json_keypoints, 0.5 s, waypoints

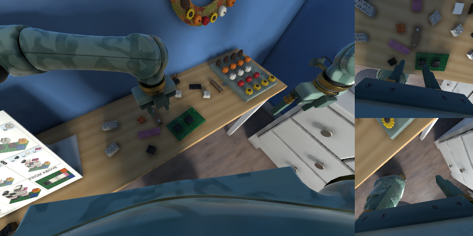R 355 -445 140, 0 0 -100, 0 -100 0, 110. L 408 23 150, 1 -1 -100, 38 -93 1, 47. Base. Camera 166 -9 530, 47 -6 -88, -13 -99 0
{"right": {"points": [354.3, -445.3, 259.6, 354.5, -380.5, 139.5, 354.7, -510.5, 139.7]}, "left": {"points": [407.1, 23.5, 270.4, 420.7, -8.0, 150.8, 395.6, 53.6, 150.1]}, "base": [0.0, 0.0, 0.000]}

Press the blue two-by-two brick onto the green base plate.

{"right": {"points": [354.9, -445.4, 259.6, 354.7, -380.5, 139.5, 354.8, -510.5, 139.7]}, "left": {"points": [395.9, 144.5, 345.7, 402.0, 111.3, 225.8, 389.6, 176.7, 225.6]}, "base": [-0.1, -0.3, 0.000]}
